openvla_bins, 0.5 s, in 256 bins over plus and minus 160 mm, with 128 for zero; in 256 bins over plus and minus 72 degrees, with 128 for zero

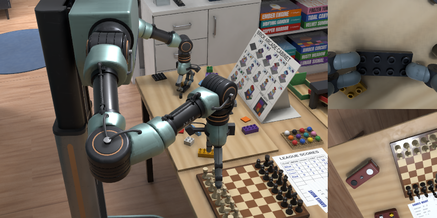R 142 152 1203, 3 84 54, 0 -54 84, 126, tips 0 -75 146, 12 74 147, -12 74 147. L 101 -105 2153, 3 84 54, -51 48 -71, 48, tips 0 34 132, 12 -31 130, -12 -31 130. Base. Camera 1107, -3 -84 -54

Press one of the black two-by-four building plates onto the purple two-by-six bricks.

128 128 128 128 128 128 255 128 128 128 128 128 128 128 128 128 143 117 95 127 115 120 67 128 128 128 128 128 128 128 128 128 128 128 128
